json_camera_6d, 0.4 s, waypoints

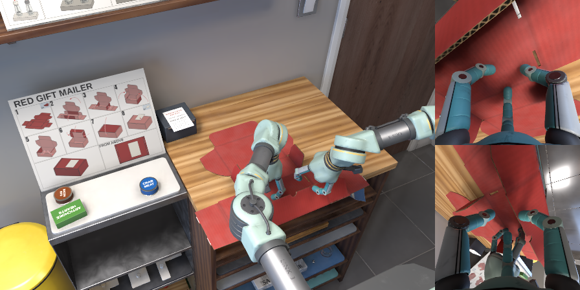R 281 101 1187, -20 39 90, -53 73 -43, 48, tips 0 -33 147, 25 16 146, -28 17 147. L 148 145 1240, 1 72 69, -91 29 -29, 49, tips 0 33 147, 28 -17 147, -29 -16 147. Base. Camera 981, -1 -72 -69
{"right": {"position": [0.281, 0.101, 1.187], "rotation": [0.822, 0.566, -0.063, -0.535, 0.728, -0.428], "gripper": 0.048, "thumb": [0.000, -0.033, 0.147], "index": [0.025, 0.016, 0.146], "middle": [-0.028, 0.017, 0.147]}, "left": {"position": [0.148, 0.145, 1.240], "rotation": [0.409, 0.630, -0.660, -0.912, 0.292, -0.287], "gripper": 0.049, "thumb": [0.000, 0.033, 0.147], "index": [0.028, -0.017, 0.147], "middle": [-0.029, -0.016, 0.147]}, "base": [0.000, 0.000, 0.000]}

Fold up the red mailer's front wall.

{"right": {"position": [0.327, 0.120, 1.123], "rotation": [0.753, 0.649, -0.110, -0.588, 0.587, -0.557], "gripper": 0.048, "thumb": [0.000, -0.033, 0.147], "index": [0.026, 0.015, 0.146], "middle": [-0.028, 0.017, 0.147]}, "left": {"position": [0.147, 0.155, 1.247], "rotation": [0.407, 0.628, -0.663, -0.913, 0.287, -0.289], "gripper": 0.055, "thumb": [0.000, 0.034, 0.147], "index": [0.034, -0.017, 0.149], "middle": [-0.031, -0.019, 0.148]}, "base": [0.000, 0.000, 0.000]}
